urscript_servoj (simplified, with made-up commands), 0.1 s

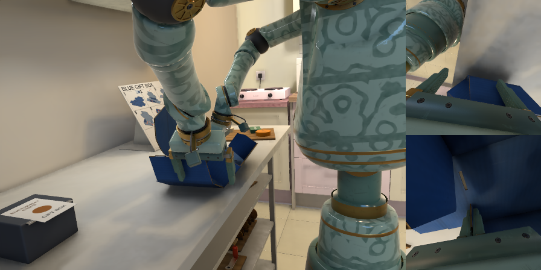R joints 84 26 -124 102 66 -64 113, 436 -127 877, 30 1 -95, -3 100 0, 2. L joints 83 62 -121 124 78 -41 -7, 322 192 926, 8 -43 -90, 99 11 3, 110. Torso joints 431. Base. Camera 33 823 1173, 41 -89 -21, -91 -40 -8
right: servoj([1.4607, 0.4550, -2.1646, 1.7796, 1.1596, -1.1248, 1.9683])
right: rq_move(250)
left: servoj([1.4511, 1.0799, -2.1201, 2.1600, 1.3581, -0.7074, -0.1294])
left: rq_move(0)
set_torso([0.431])
set_base([0.000, 0.000, 0.0000])

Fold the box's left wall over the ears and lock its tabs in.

right: servoj([1.4543, 0.4415, -2.1841, 1.7534, 1.1540, -1.0991, 1.9603])
right: rq_move(255)
left: servoj([1.4240, 1.0257, -2.0783, 2.2571, 1.1333, -0.8483, 0.2175])
set_torso([0.430])
set_base([0.000, 0.000, 0.0005])
